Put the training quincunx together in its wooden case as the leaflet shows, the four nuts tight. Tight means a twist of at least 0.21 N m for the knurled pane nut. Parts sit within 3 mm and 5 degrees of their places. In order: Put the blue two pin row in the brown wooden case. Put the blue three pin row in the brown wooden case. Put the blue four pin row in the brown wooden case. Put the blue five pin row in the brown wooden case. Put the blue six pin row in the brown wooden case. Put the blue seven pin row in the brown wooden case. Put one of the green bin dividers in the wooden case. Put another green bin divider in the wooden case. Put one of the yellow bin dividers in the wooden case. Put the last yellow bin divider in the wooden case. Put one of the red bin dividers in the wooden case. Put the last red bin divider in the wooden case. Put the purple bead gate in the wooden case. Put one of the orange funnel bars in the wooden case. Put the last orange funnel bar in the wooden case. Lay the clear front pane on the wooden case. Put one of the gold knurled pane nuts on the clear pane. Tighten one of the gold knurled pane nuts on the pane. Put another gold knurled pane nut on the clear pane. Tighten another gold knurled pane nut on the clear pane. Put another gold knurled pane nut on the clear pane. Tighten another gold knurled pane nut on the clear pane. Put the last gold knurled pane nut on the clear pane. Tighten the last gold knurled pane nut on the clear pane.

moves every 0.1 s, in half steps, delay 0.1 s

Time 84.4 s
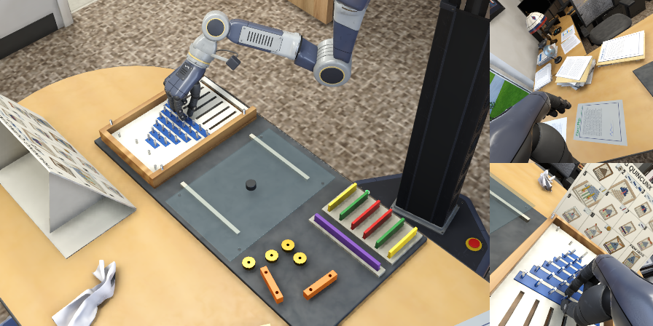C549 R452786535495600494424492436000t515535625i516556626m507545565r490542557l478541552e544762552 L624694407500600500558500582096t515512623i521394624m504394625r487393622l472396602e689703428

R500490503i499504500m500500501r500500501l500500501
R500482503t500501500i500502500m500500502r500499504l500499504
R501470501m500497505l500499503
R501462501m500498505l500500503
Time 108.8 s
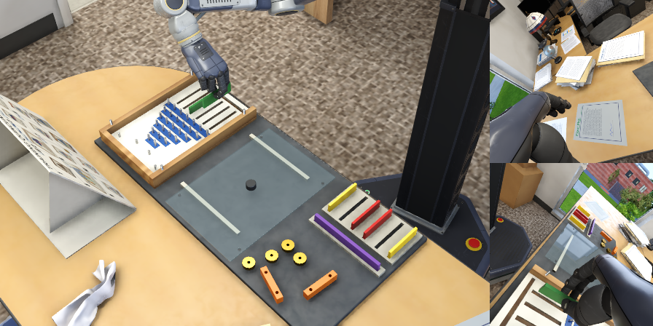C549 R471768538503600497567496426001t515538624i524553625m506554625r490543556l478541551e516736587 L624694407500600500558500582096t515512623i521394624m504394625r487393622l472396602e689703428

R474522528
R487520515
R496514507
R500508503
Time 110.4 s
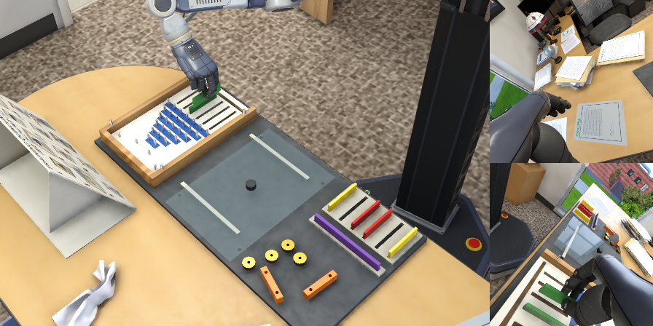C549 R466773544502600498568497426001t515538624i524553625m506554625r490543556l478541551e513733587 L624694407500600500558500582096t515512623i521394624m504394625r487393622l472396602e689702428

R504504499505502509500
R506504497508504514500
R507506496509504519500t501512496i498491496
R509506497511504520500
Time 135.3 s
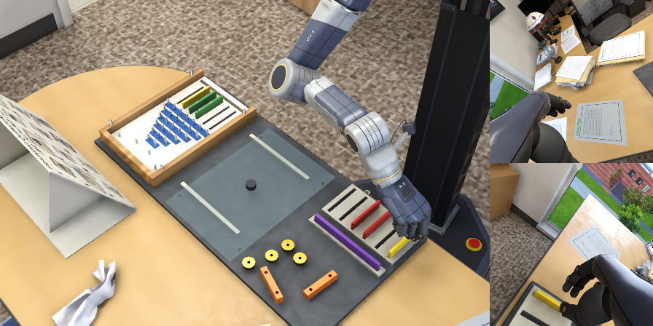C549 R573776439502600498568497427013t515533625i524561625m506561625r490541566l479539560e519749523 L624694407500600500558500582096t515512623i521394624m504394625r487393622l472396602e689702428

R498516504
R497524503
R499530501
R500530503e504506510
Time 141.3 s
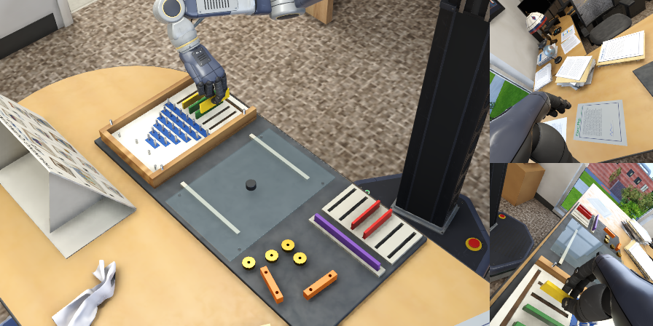C549 R470773539501600497568497426001t515540625i523556625m506556625r490543556l478541551e517737586 L624694407500600500558500582096t515512623i521394624m504394625r487393622l472396602e689702428

R504504499507500513500
R507504499509498519500
R507504499511498520500
R507506499509498519500
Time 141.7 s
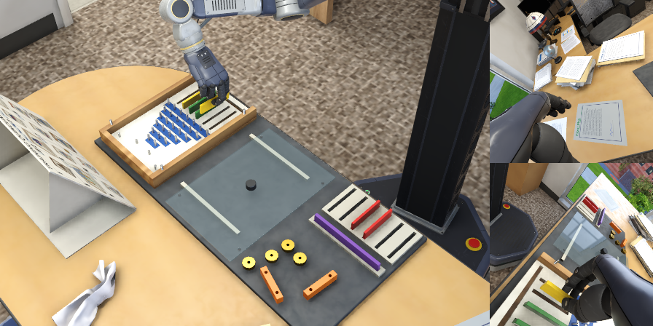C549 R471774538491600503568508427001t515540625i523556625m506556625r490543556l478541551e519739586 L624694407500600500558500582096t515512623i521394624m504394625r487393622l472396602e689702428

R504508499508498517500
R503518500
R503528500
R503526500500500500500
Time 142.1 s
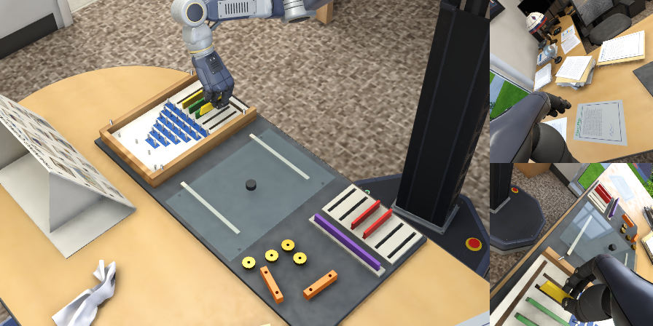C549 R471777538480598509567520429001t515540625i523556625m506556625r490543556l478541551e523741587 L624694407500600500558500582096t515512623i521394624m504394625r487393622l472396602e689702428

R501520501
R501512501
R501508501
R503504500
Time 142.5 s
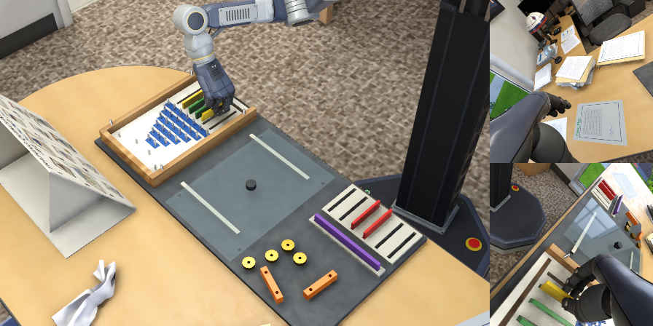C549 R471782538480598509567520429001t515540625i523556625m506556625r490543556l478541551e525743586 L624694407500600500558500582096t515512623i521394624m504394625r487393622l472396602e689702428

hold
R501500499499500499500
R501500501494500497500e496496504
R498500504489498491500e494494506
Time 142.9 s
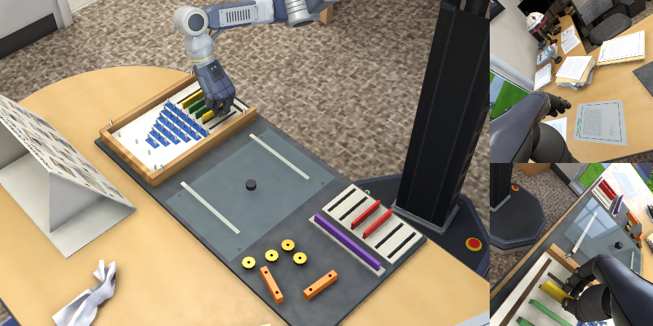C549 R472782538480598508567520429001t515540625i523556625m506556625r490543556l478541551e525743585 L624694407500600500558500582096t515512623i521394624m504394625r487393622l472396602e689702428

R497500508483498485500
R496502510481498483500
R494502511483498483500
R496502507492498486500
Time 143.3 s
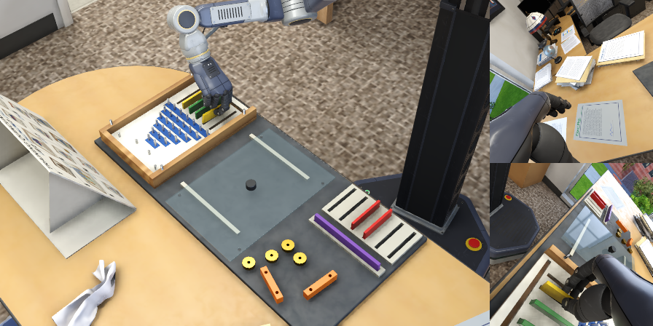C549 R471783539490599497569505428001t515540625i523556625m506556625r490543556l478541551e523742586 L624694407500600500558500582096t515512623i521394624m504394625r487393622l472396602e689702428

R500504503503500492500
R500506500509500495500
R500506497513500496500
R500506497513500499500
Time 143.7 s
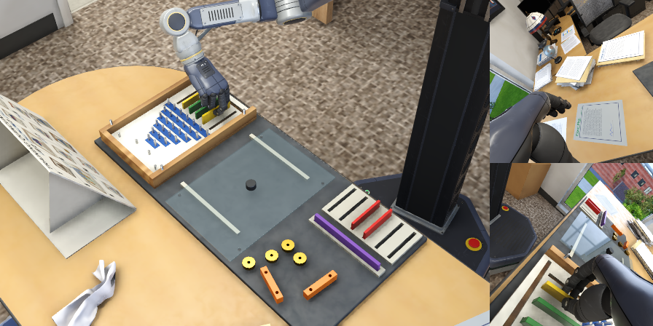C549 R471784539498600496570499428001t515540625i523556625m506556625r490543556l478541551e519740585 L624694407500600500558500582096t515512623i521394624m504394625r487393622l472396602e689703428

R500504497510500502500
R501502499
hold
R500502500500500500500
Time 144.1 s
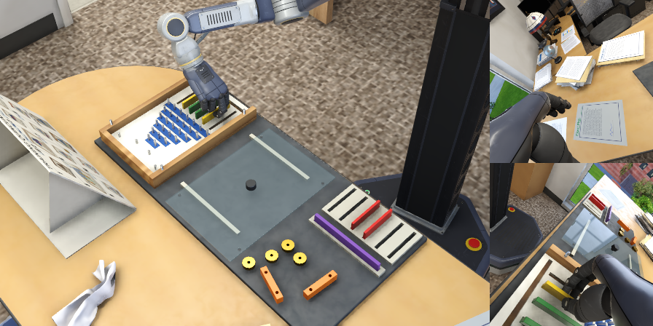C549 R471785539499600504570504428001t515540625i523556625m506556625r490543556l478541551e518740584 L624694407500600500558500582096t515512623i521394624m504394625r487393622l472396602e689702428

hold
Rt500510497i500495498m500495498
R500500500t500504499i500498499m500498499
Rt500499500i500501500m500501500
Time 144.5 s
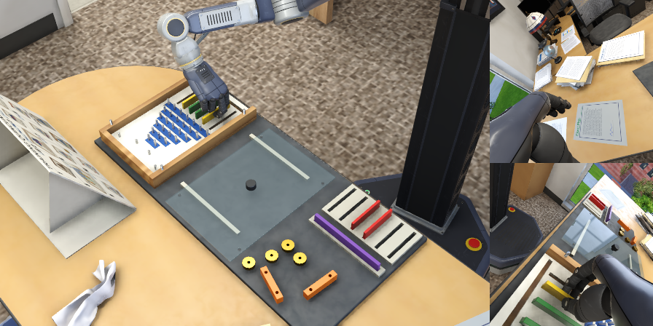C549 R471785539499600504570504428001t515540625i523556625m506556625r490543556l478541551e518740584 L624694407500600500558500582096t515512623i521394624m504394625r487393622l472396602e689703428

R501498501t500498500i499502500m500502500
Rt500497500i500503500m500503500
R501496501i500503500m500503500
R500494500t500497500i500502500m500502500r500500501l500500501
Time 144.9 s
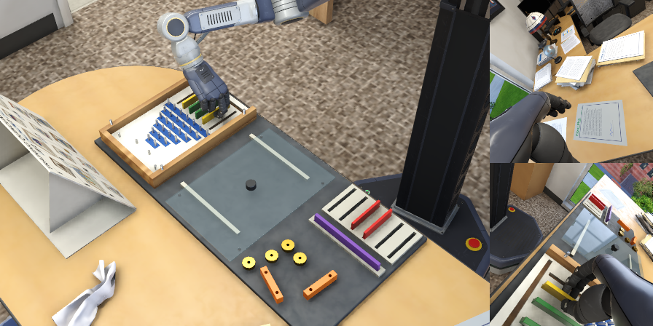C549 R471785539499600504570504428006t515537625i523558625m506558625r490543556l478541551e518740584 L624694407500600500558500582096t515512623i521394624m504394625r487393622l472396602e689703428

R500486500i500499500r500499504l500499503
R503476500t500497499i500501500m500501500r500497505l501497504
R507460496r500498506l501498505
R516450488r500499503e496490507
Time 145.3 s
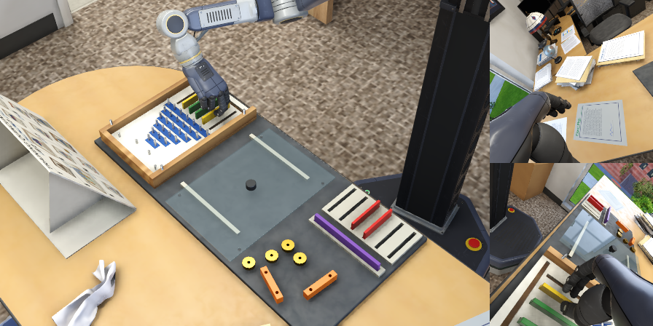C549 R471782538499600504570504428011t514534625i523559625m506560625r490541559l478540553e517739584 L624694407500600500558500582096t515512623i521394624m504394625r487393622l472396602e689702428

R533456471r500500502l501499502
R551470455r500500502l500500502
R568484435
R581494423499500499500r500500502e527534477
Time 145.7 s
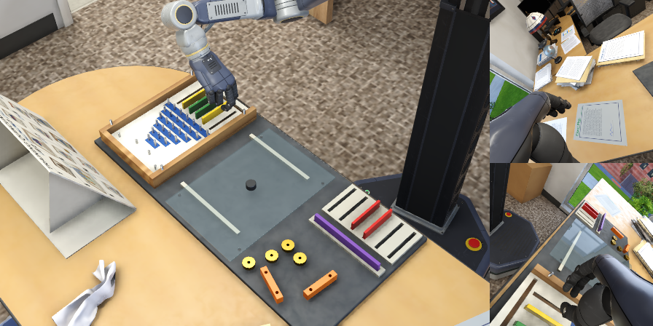C549 R476773533498600504570504429013t514533624i523561625m506560625r490540563l479538557e519740584 L624694407500600500558500582096t515512623i521394624m504394625r487393622l472396602e689702428

R588498416r500500502l500500501e529534472
R591498416497502497500l501500501e528534468
R593498415
R591498413496502498500
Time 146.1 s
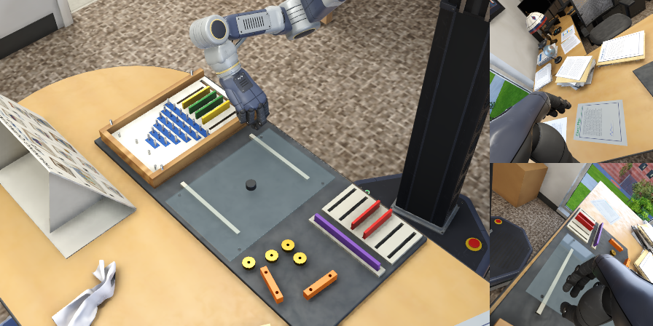C549 R496772514499600504569503428013t514533624i523561625m506561625r490540565l478539559e525748578 L624694407500600500558500582096t515512623i521394624m504394625r487393622l472396602e689702428

R590500414
R590500414496500498500
R591498413e504516458
R590498414496502498500e495512457
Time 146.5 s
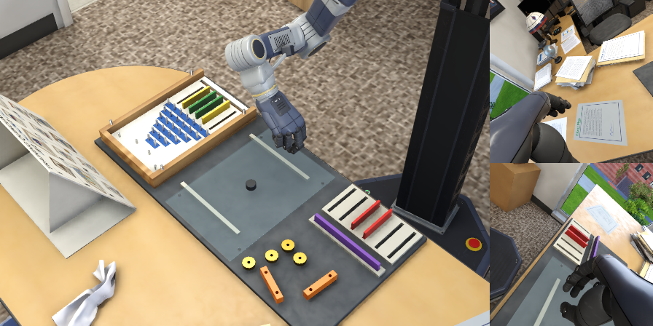C549 R517772494500600502569501428013t514533624i523561625m506561625r490540566l479539559e529754568 L624694407500600500558500582096t515512623i521394624m504394625r487393622l472396602e689702428

R590500414e491510453
R590500414e484506446
R590498414496500498500e476500440
R588500416e472496436
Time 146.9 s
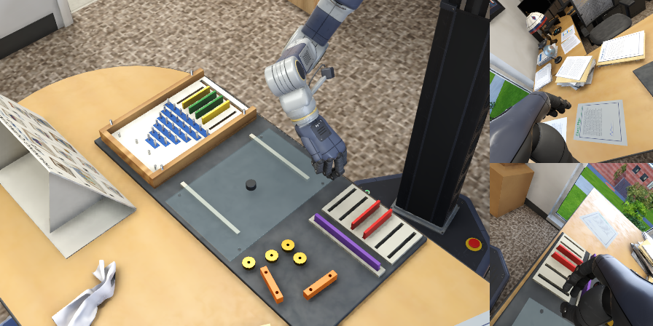C549 R537772474501600501568500427013t514533624i523561625m506561625r490540566l479539559e526756557 L624694407500600500558500582096t515512623i521394624m504394625r487393622l472396602e689702428

R580502424496502498500e473492434
R567504434
R551510449496502498500
R535514464
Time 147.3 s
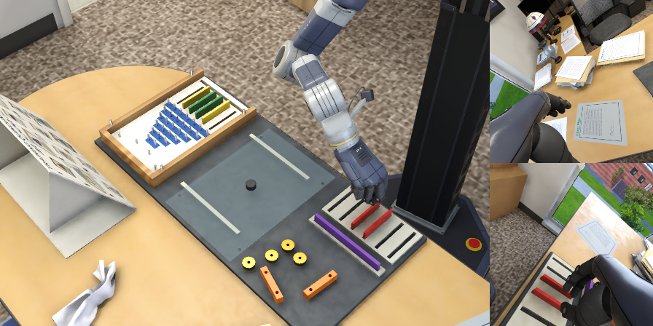C549 R555772457502600499568498427013t514533624i523561625m506561625r490540566l479539559e520754542 L624694407500600500558500582096t515512623i521394624m504394625r487393622l472396602e689702428

R519516479
R507516490
R503512497
hold
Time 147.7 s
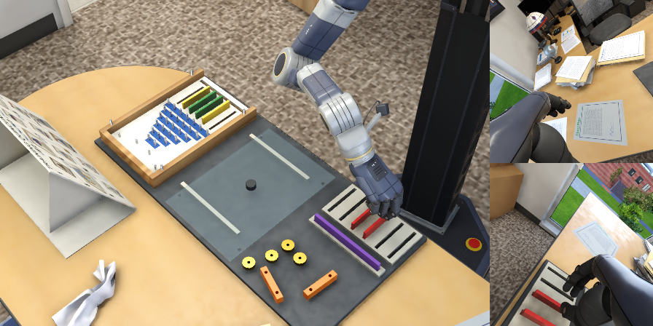C549 R561776451502600498568497426013t514533624i523561625m506561625r490540566l479539559e521754538 L625694407500600500558500582096t515512623i521394624m504394625r487393622l472396602e689702428

hold
hold
R500500503
R500502503
R497508503
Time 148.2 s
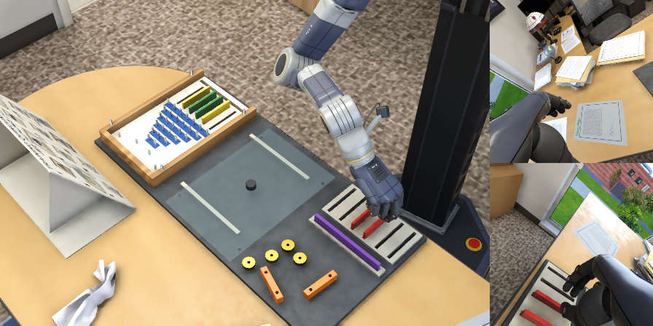C549 R561776451502600498568497426013t514533624i523561625m506561625r490540566l479539559e521754538 L624694407500600500558500582096t515512623i521394624m504394625r487393622l472396602e689702428

R497516503
R498524504
R498530504
R497530503
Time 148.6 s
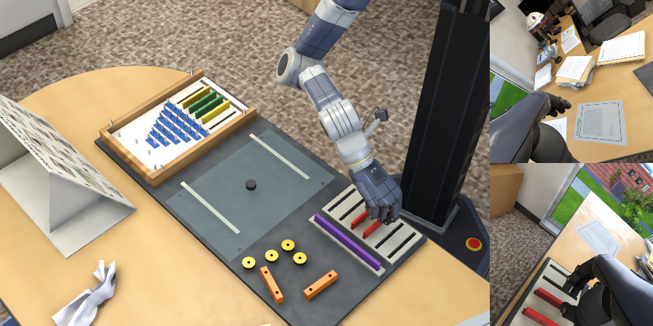C549 R561780451502600498568497426013t514533624i523561625m506561625r490540566l479539559e523755540 L624694407500600500558500582096t515512623i521394624m504394625r487393622l472396602e689702428

R499526501t501503500i500497500m500496500
R500520503t501504500i500496500m500495500
R500512503i500496500m500495500
R500504503t500503500i500495500m500495500
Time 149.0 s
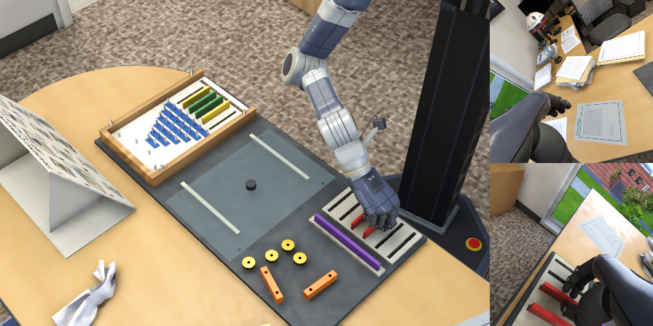C549 R561786451502600498568497426008t515535624i523559625m506557625r490540566l479539559e526757542 L624694407500600500558500582096t515512623i521394624m504394625r487393622l472396602e689702428

Rt500503500i500495500m500495500
Rt500498500i500495500m500500499
Rt500502500i500499500m500498499
Rt501508498i499498499m500496498r500500499l500501499
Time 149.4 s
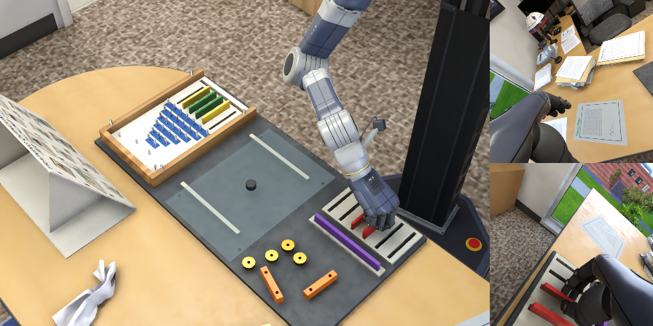C549 R561787451502600498568497426004t515535625i524554626m506554626r490540566l479539559e527757542 L625694407500600500558500582096t515512623i521394624m504394625r487393622l472396602e689702428

Rt501514495i499496497m500493497r500500497l500500498
Rt501515494i499494497m500493496l501500497
Rt501514495i499493497m499492496r500500497l501500497
Rr500500497
